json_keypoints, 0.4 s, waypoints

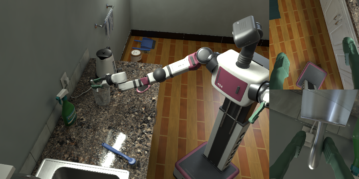R 626 -617 176, 56 -69 -47, 73 68 -13, 32. L 296 296 450, 53 20 -83, 67 -70 26, 100. Camera 1074 493 1243, -41 -59 -69, -82 58 -1
{"right": {"points": [559.3, -534.6, 232.0, 607.4, -634.6, 179.4, 645.4, -599.2, 172.7]}, "left": {"points": [232.7, 271.6, 549.3, 336.0, 253.6, 465.6, 255.9, 337.5, 434.8]}}

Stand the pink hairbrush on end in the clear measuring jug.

{"right": {"points": [559.3, -534.4, 232.2, 606.6, -635.1, 179.8, 646.0, -598.4, 172.9]}, "left": {"points": [232.6, 271.7, 549.3, 335.9, 253.8, 465.6, 255.8, 337.6, 434.8]}}
